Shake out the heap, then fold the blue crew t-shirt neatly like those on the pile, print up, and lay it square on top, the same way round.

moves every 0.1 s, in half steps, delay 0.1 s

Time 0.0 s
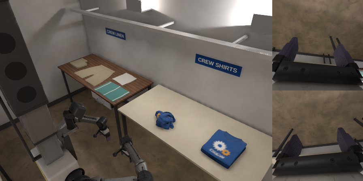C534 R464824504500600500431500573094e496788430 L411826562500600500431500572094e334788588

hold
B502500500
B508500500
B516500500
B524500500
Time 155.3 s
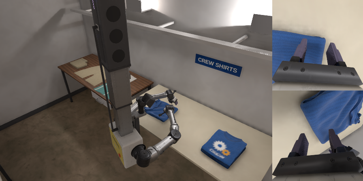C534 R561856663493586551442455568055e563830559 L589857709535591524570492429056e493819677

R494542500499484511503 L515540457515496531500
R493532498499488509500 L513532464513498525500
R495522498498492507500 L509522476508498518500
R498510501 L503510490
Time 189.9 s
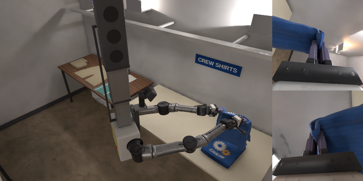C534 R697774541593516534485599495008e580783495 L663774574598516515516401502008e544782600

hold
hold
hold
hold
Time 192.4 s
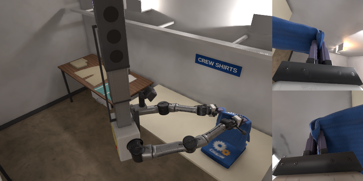C534 R697774541593516534485599495008e580783495 L663774574598516515516401502008e544782600

R501538491 L500538500
R497558486 L495558498
R490568484498500501500 L490566495499500503500
R484576478499500503500 L484576491499498504500
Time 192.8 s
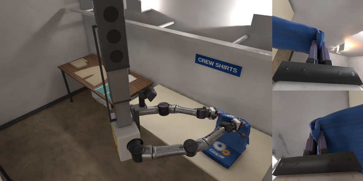C534 R696783540593516534485599495008e580788491 L663783573598516515516401502008e545785601

R478576474499498504500 L478576484499496504500e498532526
R472572467498496507500 L469572479499496504500e500532525
R464564462498496507500 L463564473500494506500
R457556456498496505500 L457558466498492507500
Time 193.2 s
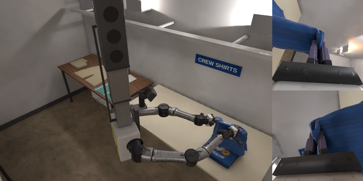C534 R690798535591520536481598493008e580798478 L657798568597520517519402503008e545793606

R451554451498496505500 L452556459498492507500
R451552451498494505500 L450554458498494507500
R452554453498494505500 L452552459499494504500
R455558454498494505500 L455556461499494504500
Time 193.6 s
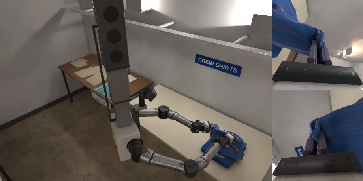C534 R680809526589524539478597490008e575805461 L647809559594524522524403506008e545799606

R455558456498496505500 L457556460498494505500e498524488
R456558458498496505500e468516439 L455558461498494507500
R456560458498494505500 L455558461498494507500
R456560458498494505500 L457560460498494507500
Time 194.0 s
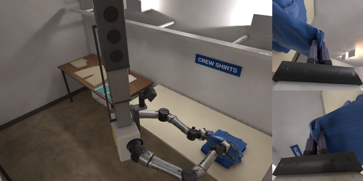C534 R671821517587528542475596488008e569810447 L638821551592528526527404508008e545805604

R456562458498494507500 L457560462498494505500
R459560461498494507500 L460556465499494504500
R462554464498496505500 L464552468499496504500
R469544472497496503500 L470542474498496505500
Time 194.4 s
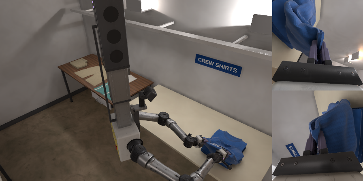C534 R664832510584531545472595485008e563812437 L630832544590531529530405510008e544812599

R476534481497496503500 L479532482498496505500
R488518489 L489516491
hold
L500500500
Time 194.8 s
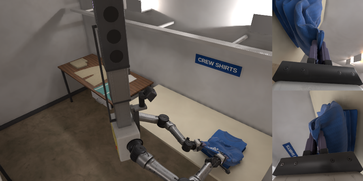C534 R659839506582534547471594483008e559814432 L625839540588534531532406511008e543816595

hold
hold
R493510492 L491510492
R485522486499498503500 L485520486
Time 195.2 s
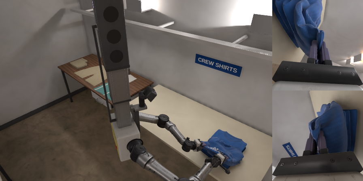C534 R659839506582534547471594483008e559814432 L626839540588534531532406511008e543816595

R476536479499494503500 L476534479499500503500
R473542476499494503500 L471540476499498504500e494516483
R469546472497494503500 L468546475499498504500
R470546474497492503500 L468546475499498503500
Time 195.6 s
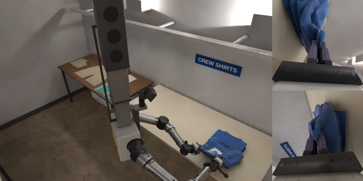C534 R654846501580536549470593481008e555815428 L620846536588536532534407512008e542820593

R469548472499492503500 L468546475499498503500
R470548474499492503500 L470546474499498503500
R470548474499492503500 L471546476499498503500
R473548476499492503500 L471546476499498503500
